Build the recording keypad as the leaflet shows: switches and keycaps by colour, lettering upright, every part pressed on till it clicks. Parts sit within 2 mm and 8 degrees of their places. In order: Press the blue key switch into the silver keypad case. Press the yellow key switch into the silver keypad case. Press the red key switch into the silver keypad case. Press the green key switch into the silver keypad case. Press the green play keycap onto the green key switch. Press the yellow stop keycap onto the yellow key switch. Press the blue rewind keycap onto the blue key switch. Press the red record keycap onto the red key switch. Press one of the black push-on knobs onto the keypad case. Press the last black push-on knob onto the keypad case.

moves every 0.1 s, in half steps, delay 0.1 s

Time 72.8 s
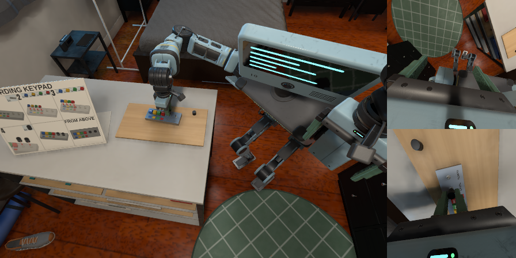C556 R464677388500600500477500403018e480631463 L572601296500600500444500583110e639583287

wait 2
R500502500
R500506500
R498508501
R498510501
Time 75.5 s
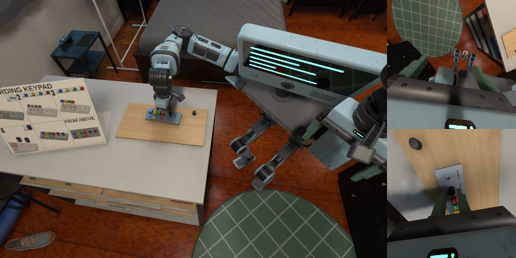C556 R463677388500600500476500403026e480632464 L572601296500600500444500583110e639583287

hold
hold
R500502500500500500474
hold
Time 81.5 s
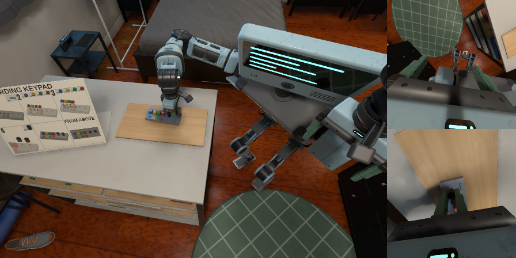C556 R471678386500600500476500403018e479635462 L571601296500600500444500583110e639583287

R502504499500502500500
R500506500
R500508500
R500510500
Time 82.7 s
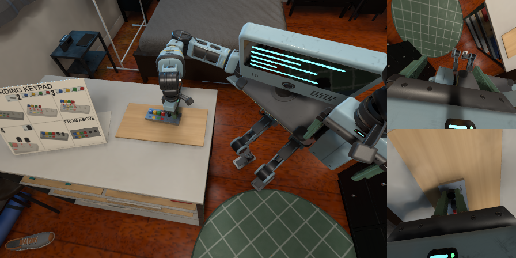C556 R472681386499600499475499403018e479637463 L572601296500600500444500583110e639583287

hold
R500514500
R500504500502500499510
R500500500502500499508
hold
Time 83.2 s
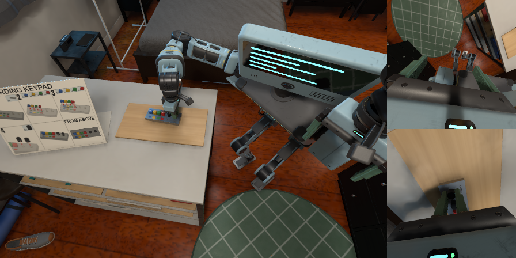C556 R472681386500600500476500403018e479637463 L571601296500600500444500583110e639583287

hold
hold
hold
R500496500
R500476500
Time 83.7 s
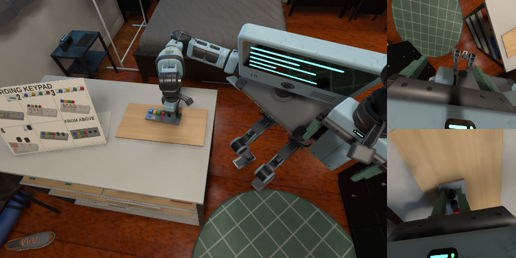C556 R472682386500600500476500403026e479637462 L571601296500600500444500583110e639583288

R500454500500500500504
R507432500e507466496
R517418501500500500522
R530412502
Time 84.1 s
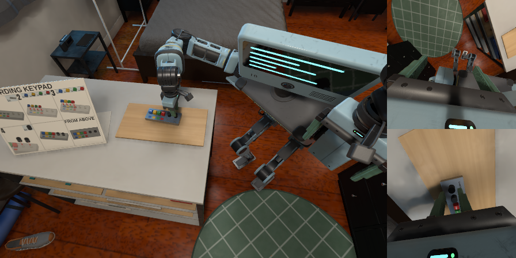C556 R472675386500600500476500403030e479633462 L571601296500600500444500583110e639583287

R543416503500500500516
R548424504
R547434503
R537456502
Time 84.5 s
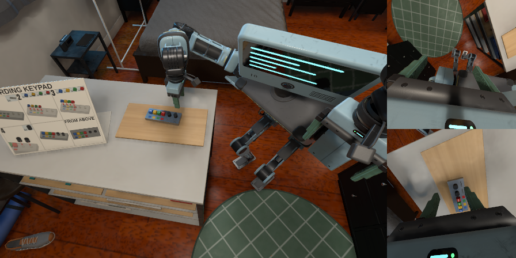C556 R480654387500600500475500403060e481625460 L571601296500600500444500583110e639583288

R524476501
R510490501
R503496501
hold
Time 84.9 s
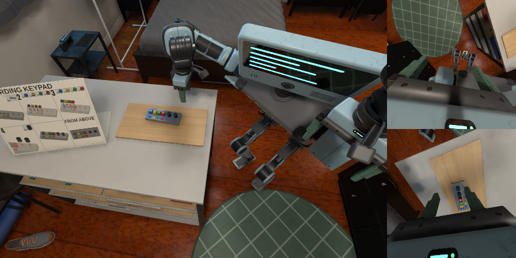C556 R486648387500600500475500403060e482622459 L571601296500600500444500583110e639583288

hold
hold
hold
hold
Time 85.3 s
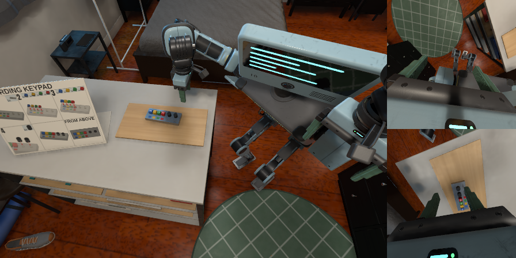C556 R486647387500600500475500403060e482622459 L571601296500600500444500583110e639583288

hold
hold
hold
hold
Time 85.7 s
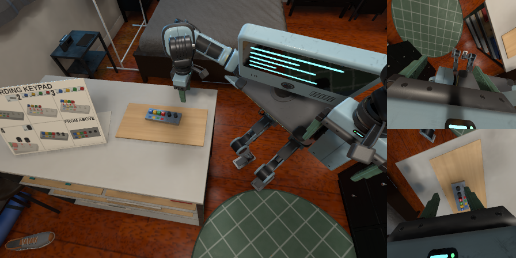C556 R486647387500600500475500403060e482622459 L571601296500600500444500583110e639583288

done
